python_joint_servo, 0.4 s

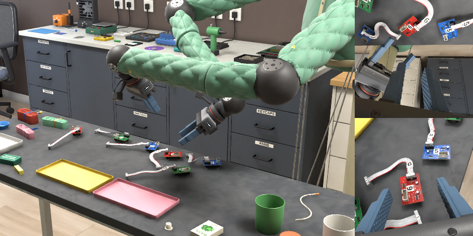R joints 76 7 -120 105 -158 94 127, 660 129 873, 77 -15 -62, -19 -98 0, 66. L joints 61 35 -69 86 97 -101 76, 761 141 988, -48 -22 -85, 43 -90 -1, 25. Torso joints 836. Camera 942 1724 1521, -15 -93 -34, -99 16 0
right.servo_j([1.325, 0.125, -2.093, 1.837, -2.764, 1.644, 2.218])
right.gripper.move(0.066)
left.servo_j([1.069, 0.610, -1.207, 1.506, 1.691, -1.763, 1.318])
left.gripper.move(0.025)
torso.move(0.836)

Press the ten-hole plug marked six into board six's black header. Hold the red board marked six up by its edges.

right.servo_j([1.439, 0.150, -2.100, 1.988, -2.673, 1.705, 2.267])
right.gripper.move(0.072)
left.servo_j([1.069, 0.609, -1.207, 1.504, 1.691, -1.763, 1.317])
